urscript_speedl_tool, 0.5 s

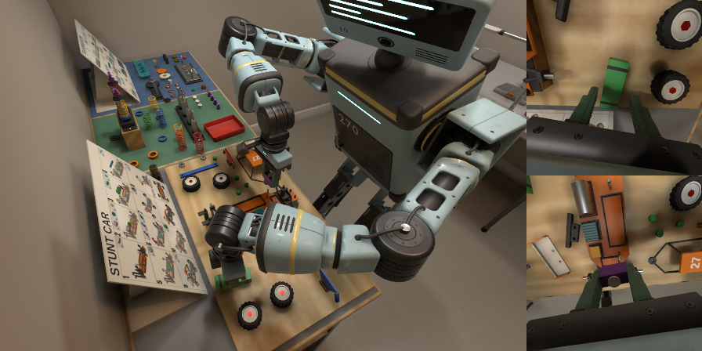R 44 586 536, 0 100 -2, -54 1 84, 37. L -53 669 288, 0 100 1, 28 1 -96, 50. Base. Camera 742, 3 73 68, 100 -4 0

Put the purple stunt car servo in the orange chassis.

speedl(in_tool([-0.033, -0.025, 0.118, -0.01, 0.01, 0.12]), a=5) # right
rq_move(254) # right
speedl(in_tool([0.000, 0.000, 0.000, 0.00, 0.00, 0.00]), a=5) # left
rq_move(140) # left
set_base([0.000, 0.000, 0.000])
